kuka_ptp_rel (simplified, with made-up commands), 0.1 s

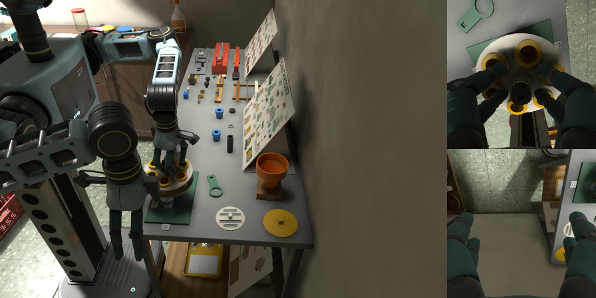R joints -15 106 30 106 -70 99 114, 404 -401 1147, 0 0 -100, 0 100 0, 112, tips 19 -66 131, 19 66 131, -19 66 131, -19 -66 131. L joints 100 -3 -95 82 -80 86 -24, 400 -108 1032, 0 0 -100, -31 -95 0, 35, tips 19 26 131, 19 -25 131, -19 -26 131, -19 26 131. Torso joints 739. Base. Camera 588 -749 1631, -5 77 -64, 100 6 0

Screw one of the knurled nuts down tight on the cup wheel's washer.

L: PTP_REL {A1 0.47, A2 1.00, A3 -0.40, A4 1.25, A5 0.55, A6 -0.73, A7 11.94}
L: GRIP(35.2)
